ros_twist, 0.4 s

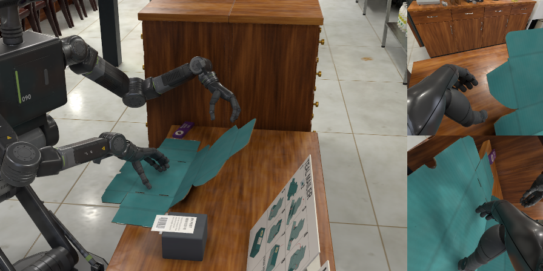R 435 153 15, 52 18 -83, -28 96 3, 96, tips 14 -12 122, 21 106 124, 4 105 125, -13 105 122, -28 103 103. L 518 459 142, 22 -55 -80, -93 -37 0, 55, tips 15 -12 124, 21 -82 125, 4 -82 125, -13 -82 122, -28 -85 109. Base. Camera 1431 -1105 929, -48 76 -43, 84 54 0

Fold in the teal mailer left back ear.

right_twist: {linear: {x: -0.001, y: 0.000, z: 0.000}, angular: {x: 0.00, y: 0.00, z: 0.00}}
right_gripper: {position: 0.087}
right_thumb: {thumb_x: 0.000, thumb_y: 0.000, thumb_z: 0.000}
right_index: {index_x: -0.003, index_y: 0.000, index_z: 0.000}
right_middle: {middle_x: 0.000, middle_y: 0.000, middle_z: 0.000}
right_ring: {ring_x: 0.000, ring_y: 0.000, ring_z: 0.000}
right_little: {little_x: 0.000, little_y: 0.000, little_z: 0.000}
left_twist: {linear: {x: -0.162, y: -0.030, z: -0.104}, angular: {x: 0.10, y: 0.04, z: 0.15}}
left_gripper: {position: 0.067}
left_thumb: {thumb_x: 0.002, thumb_y: 0.012, thumb_z: 0.000}
left_index: {index_x: 0.000, index_y: -0.013, index_z: 0.000}
left_middle: {middle_x: 0.000, middle_y: -0.013, middle_z: 0.000}
left_ring: {ring_x: 0.000, ring_y: -0.013, ring_z: 0.000}
left_little: {little_x: -0.001, little_y: -0.009, little_z: 0.000}
cmd_vel: {linear: {x: 0.000, y: 0.000}, angular: {z: 0.000}}
